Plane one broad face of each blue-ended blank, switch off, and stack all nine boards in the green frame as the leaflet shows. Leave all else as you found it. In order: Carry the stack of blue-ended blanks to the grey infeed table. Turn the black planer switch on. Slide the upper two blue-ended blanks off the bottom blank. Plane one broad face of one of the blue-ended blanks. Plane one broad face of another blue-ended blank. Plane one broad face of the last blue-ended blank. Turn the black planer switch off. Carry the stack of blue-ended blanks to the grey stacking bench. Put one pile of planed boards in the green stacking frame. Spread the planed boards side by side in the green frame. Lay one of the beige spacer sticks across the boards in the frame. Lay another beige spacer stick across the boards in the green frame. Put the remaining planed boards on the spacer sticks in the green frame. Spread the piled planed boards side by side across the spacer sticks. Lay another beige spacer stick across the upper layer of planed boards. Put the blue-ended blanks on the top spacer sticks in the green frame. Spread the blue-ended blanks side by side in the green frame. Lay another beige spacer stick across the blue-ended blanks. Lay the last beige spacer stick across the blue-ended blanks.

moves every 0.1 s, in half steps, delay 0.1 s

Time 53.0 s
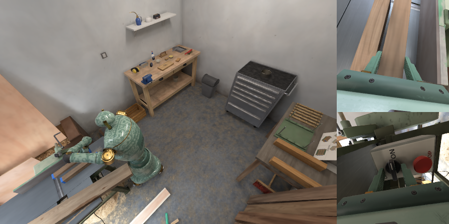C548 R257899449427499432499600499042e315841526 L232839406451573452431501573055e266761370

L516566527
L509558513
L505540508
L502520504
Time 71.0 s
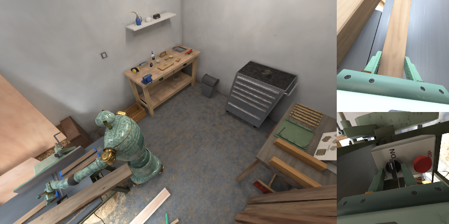C548 R257899450427499432499600499042e315841526 L181854302449572452432501573055e277789331

hold
hold
L504490504
L509472513e508466479
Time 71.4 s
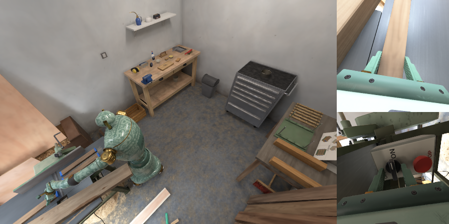C548 R257899450427499432499600499042e315841526 L181854302449571452432501573055e277789331

L521448534502500498500
L533436557
L543450579
L546472592
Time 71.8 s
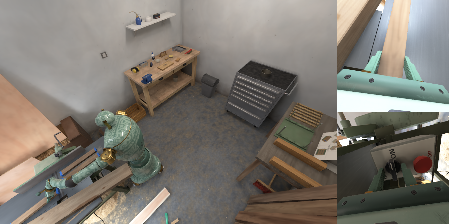C548 R257899449427499432499600499042e315841525 L186845310451573452431501573055e281778323

L549486600
L549488602e500478500
L549490602e493480509
L549492602e487484517
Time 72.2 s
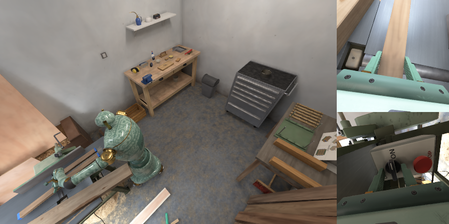C548 R257899449427499432499600499042e315841525 L195843327451573452431501573055e282775322

L549496604e484488523
L549496604e479490532
L549498604e475492536
L547498602e472492545
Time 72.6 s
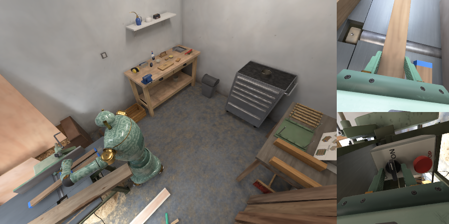C548 R257899449427499432499600499042e315841525 L205843348451573452431501573055e279772327

L547498604e469492555
L547496604e469490561
L549498604e470490567
L547498602
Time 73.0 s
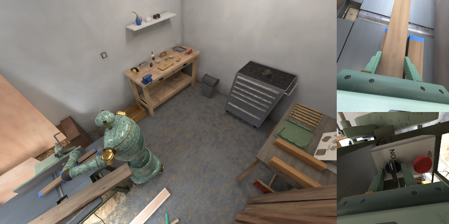C548 R257899449427499432499600499042e315841526 L216843371451573452431501572055e271770340

L547498602
L549498604
L549498604
L547498600
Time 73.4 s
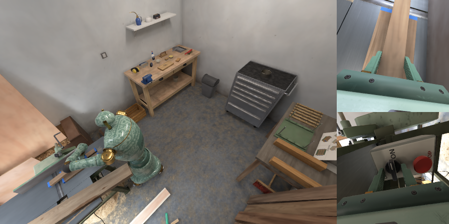C548 R257899449427499432499600499042e315841525 L225844390451573452431501572055e267769353

L544504591
L539510577
L527514556498502502500
L517516535
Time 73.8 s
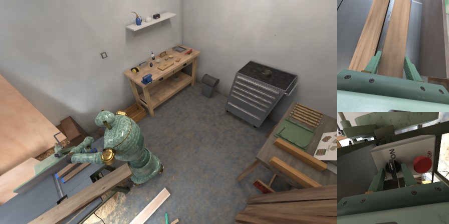C548 R257899449427499432499600499042e315841525 L234845408450572452431501572055e265768371

L510514517
L509510509
L505504506502502498500
hold
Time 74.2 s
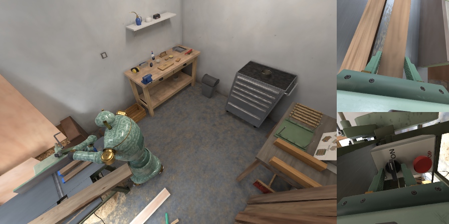C548 R257899449427499432499600499042e315841525 L236848413449571452432501573055e265770378

hold
hold
hold
hold
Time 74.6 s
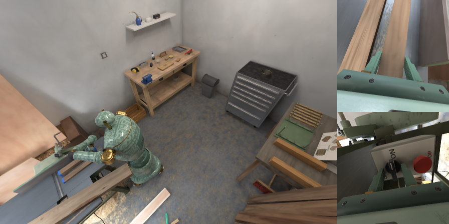C548 R257899449427499432499600499042e315841525 L236848414449571452432501573055e265770378

hold
hold
hold
L502500500502502498513
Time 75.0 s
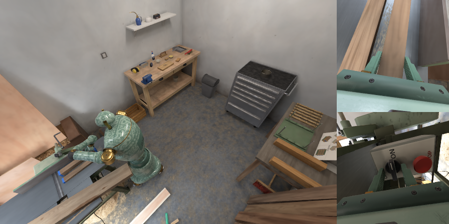C548 R257899449427499432499600499042e315841525 L236848414449571452432501573055e265770378

hold
hold
hold
L500492500
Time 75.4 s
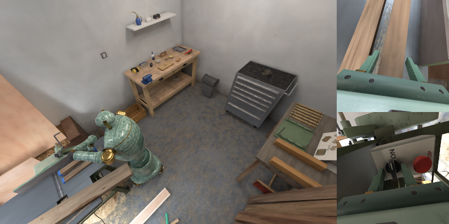C548 R257899449427499432499600499042e315841525 L236848414449572452432501573068e265770377

L502478500
L508468495498500502500
L517464485
L531472467496498502500
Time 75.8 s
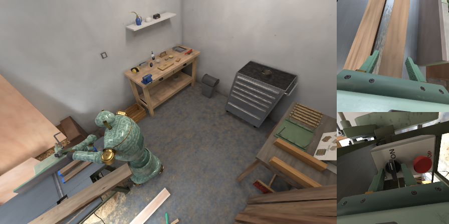C548 R257899449427499432499600499042e315841525 L237844413449571452432501574068e265766376

L550484448496498504500
L557498439496500504505
L553508441496500502500
L542518454496498502500
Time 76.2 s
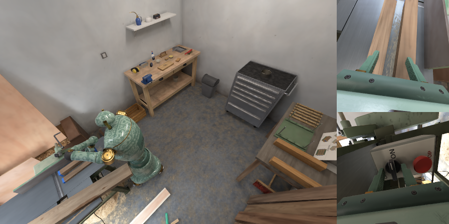C548 R257899449427499432499600499042e315841525 L245841404447569451432500573073e266760372

L528526474
L515526489
L506514495
hold
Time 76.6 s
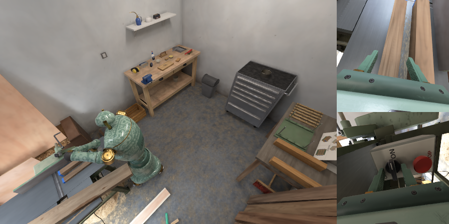C548 R257899449427499432499600499042e315841525 L252846397447568449432501573073e266761372

hold
hold
hold
hold
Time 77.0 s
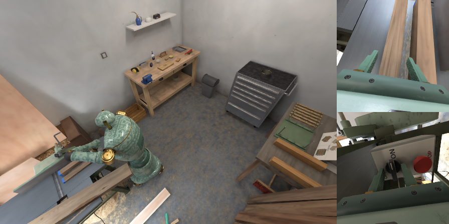C548 R257899449427499432499600499042e315841525 L252846397447568449432501573073e266761372

hold
hold
hold
L502514498e498518500
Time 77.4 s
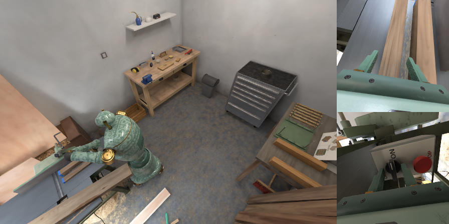C548 R257899449427499432499600499042e315841525 L252846397447568449432501573073e266761372

L500526498e496530500
L500532498
L502528500
L502520500
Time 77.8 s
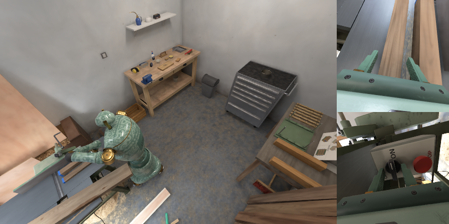C548 R257899449427499432499600499042e315841525 L251851397447568449432501573073e265766371

L502512500
hold
hold
L500500500500500500460
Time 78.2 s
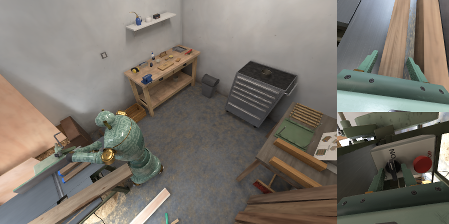C548 R257899449427499432499600499042e315841525 L252854397447568449432501573073e265768372

L500500500500500500460
L500500500500500500460
L502498500500500500490
L502496500500500500490
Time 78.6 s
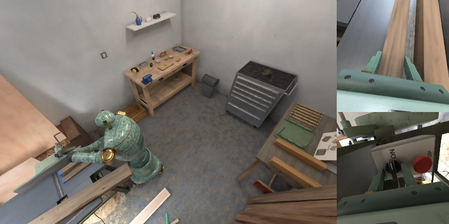C548 R257899449427499432499600499042e315841525 L251854397447568449432501573054e265768372

L504488496500500500490
L509478485
L520480458
L535488435
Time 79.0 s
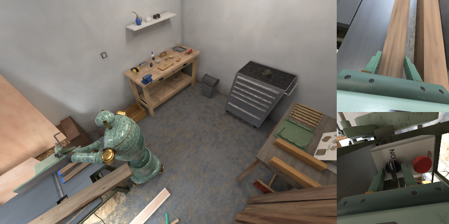C548 R257899449427499432499600499042e315841525 L252852396447569450432501573054e265767370

L541494422
L540500426e506508449
L528506447e504530448
L517512466e503540460
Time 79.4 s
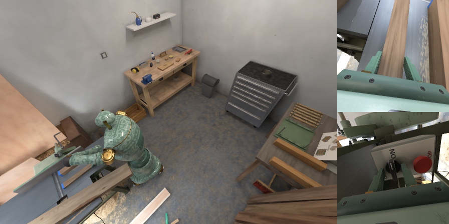C548 R257899449427499432499600499042e315841525 L260851382447569450432500573054e266764359

L509512483e502532476
L505510492e501522484
Le501514490
hold
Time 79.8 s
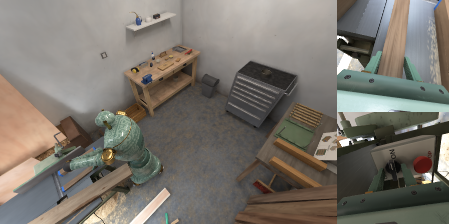C548 R257899449427499432499600499042e315841526 L262854377446567449432501573054e267771353

hold
hold
hold
hold
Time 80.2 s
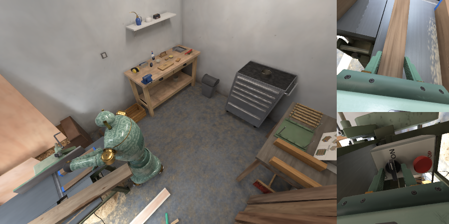C548 R257899449427499432499600499042e315841526 L262854377446567449432501573054e267772353

hold
hold
hold
L495502494
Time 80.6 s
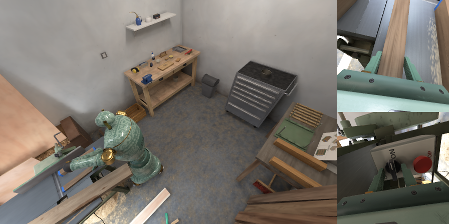C548 R257899449427499432499600499042e315841526 L262854377446567449432501573054e267772353

L487502485
L474504474e517518442
L463504465e527530419
L458504459e535538413
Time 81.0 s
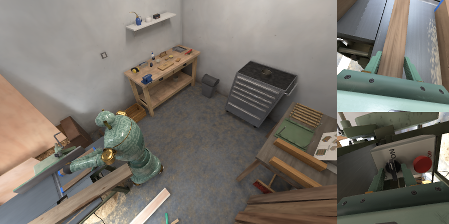C548 R257899450427499432499600499042e315841525 L258854374447568449432501573055e270775343

L456502454e537534420
L454502454e534522433
L454502454e530510447
L454502454e526504458
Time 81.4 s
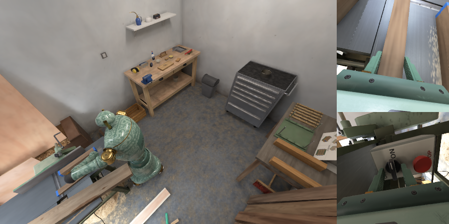C548 R257899450427499432499600499042e315841525 L251854367447569450432501574055e275779331

L454502454e525500464
L454502454e523500468
L454504456e520500474
L454504454e518500476
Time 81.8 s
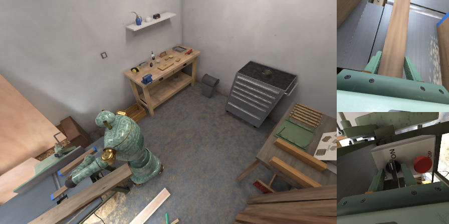C548 R257899450427499432499600499042e315841525 L243854359447569450432501574055e281779324

L454504454e516498479
L454504454e515500483
L454504454e515500485
L454504454e513500487
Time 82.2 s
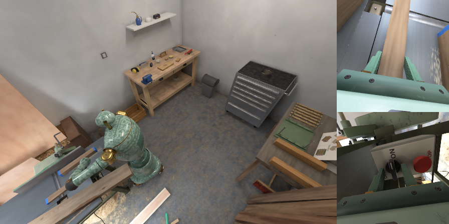C548 R257899450427499432499600499042e315841525 L233855350447569450432501574055e285779319

L456504454e509500489
L454504454498498502500e507500491
L454504454e505500494
L454504454498498504500
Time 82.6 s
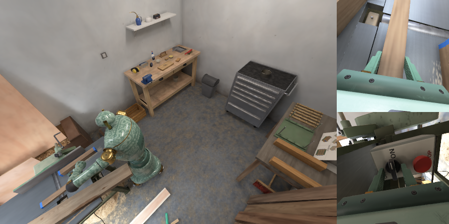C548 R257899450427499432499600499042e315841526 L225855343447568450432501574055e286779317

L456504454496498504500
L454504454495498506500
L454504454
L456504454495498506500
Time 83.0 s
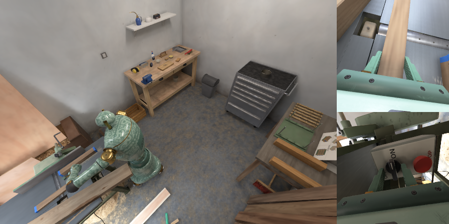C548 R257899450427499432499600499042e315841526 L217855335446567449432502573055e287779316

L458504457495500506500
L465504465
L471506470497498506500
L482506479497498506500
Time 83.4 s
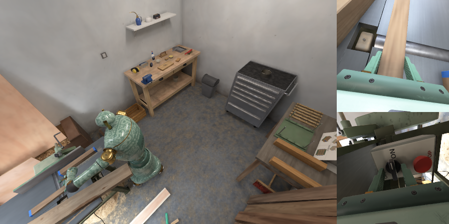C548 R257899450427499432499600499042e315841526 L209854328445566448432502574055e286779317

hold
hold
hold
hold
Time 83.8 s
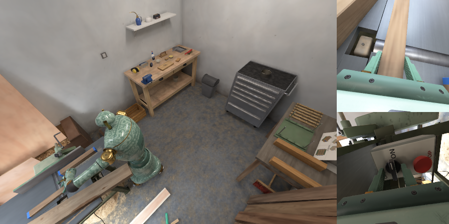C548 R257899449427499432499600499042e315841526 L207854326445564447432502573055e286780317

hold
hold
hold
hold
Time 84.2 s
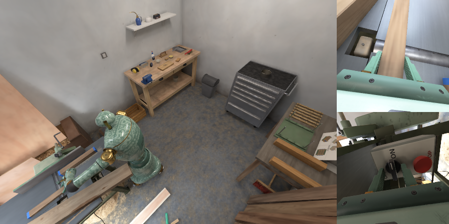C548 R257899449427499432499600499042e315841526 L207854326445564447432502573055e286780317

hold
hold
L500504498504500500500
L500504498506500495500
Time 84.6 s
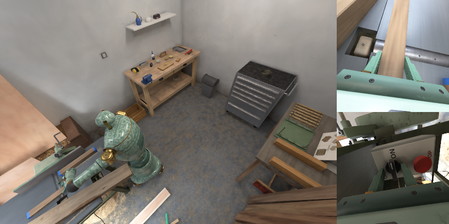C548 R257899449427499432499600499042e315841526 L207854326445564447432502573055e286780317

L498504496507500493500
L494504495509500493500
L489504489
L483504483506500495500
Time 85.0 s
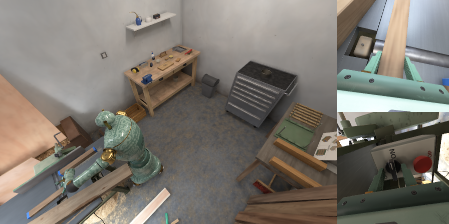C548 R257899450427499432499600499042e315841526 L206854326447568450432501573055e287779317

L480504478
L478506478504498496500
L480506478504498496500
L480506478
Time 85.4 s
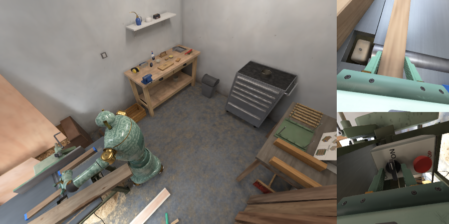C548 R257899450427499432499600499042e315841526 L202854322448570451432501573055e286779318

L480506478504500496500
L478506478e491498511
L478506476
L480508476
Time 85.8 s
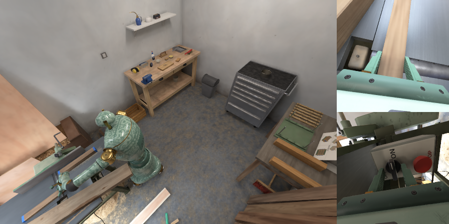C548 R257899450427499432499600499042e315841526 L199854319449571452432501573055e285779319

L480508476
L480508478
L478508478
L478508476
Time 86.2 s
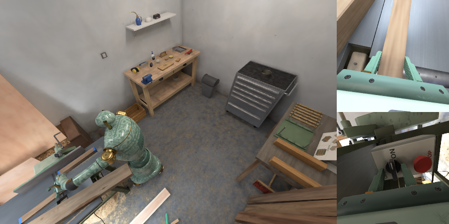C548 R257899450427499432499600499042e315841526 L195854315450572452432501573055e283780321

L478508474
L478508476
L478508476
L478506476
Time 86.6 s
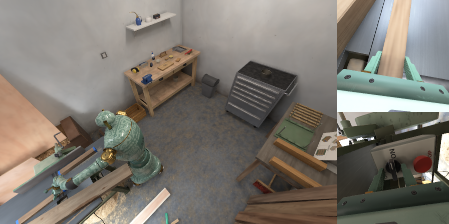C548 R257899450427499432499600499042e315841526 L191854312450572453432501573055e282781322

L478506474
L478506474
L478506476
L478506478
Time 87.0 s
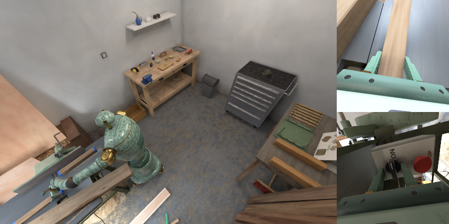C548 R257899450427499432499600499042e315841526 L187854308450573453432501574055e280783325

L476508476
L478508476
L478508478
L482508479
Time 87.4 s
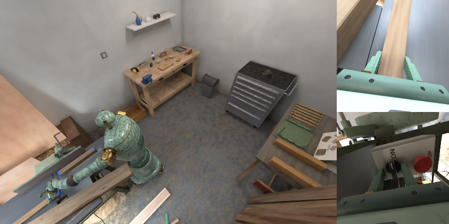C548 R257899450427499432499600499042e315841526 L183854305450572453432501574055e278786329

L489508485
hold
L498508496
hold
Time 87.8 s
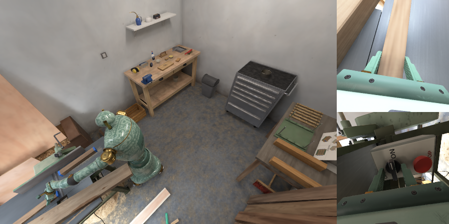C548 R257899450427499432499600499042e315841526 L181854302449572452432501573055e276788332

hold
hold
hold
hold
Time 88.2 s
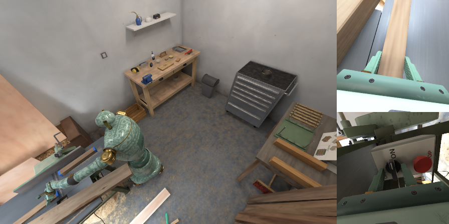C548 R257899449427499432499600499042e315841526 L181854302449571452432501573055e276788332

hold
hold
hold
hold
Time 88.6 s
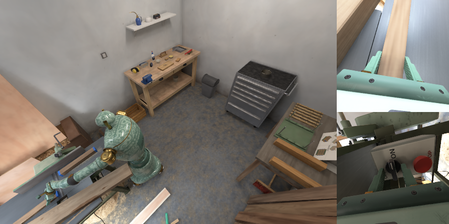C548 R257899449427499432499600499042e315841526 L181854302449571452432501573055e276788332

hold
L504490504
L511470513
L523442536502500500500
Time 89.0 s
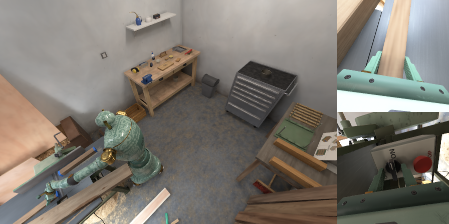C548 R257899449427499432499600499042e315841526 L181854302449572452432501573055e277787331

L535424559e524432456
L541432579e523436466
L546450590e516452479
L548466596e513466487
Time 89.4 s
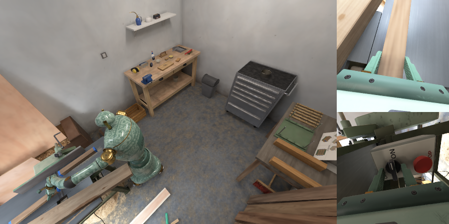C548 R257899449427499432499600499042e315841526 L187842313450573452431501573055e281776323

L549470598e504470498
L549480600e495478508
L549486602e489478517
L549492604
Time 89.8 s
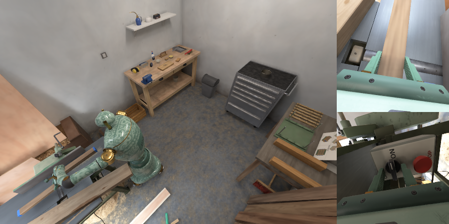C548 R257899449427499432499600499042e315841526 L199837335451573452431501572055e281768323

L549494604
L547498604
L549498604
L549498602
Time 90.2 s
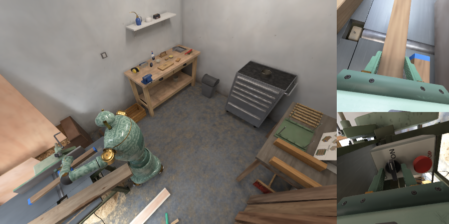C548 R257899449427499432499600499042e315841525 L207837353451573452431501572055e278766329

L549496602
L547496604e470482571
L547496604e471480581
L549498604
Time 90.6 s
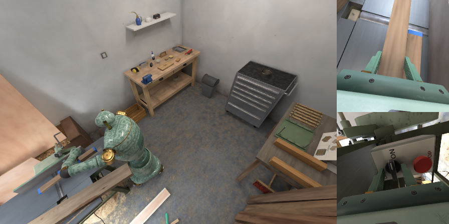C548 R257899449427499432499600499042e315841525 L218838377451573452431501572055e270763345

L549498602
L549498602
L549498600
L544504593
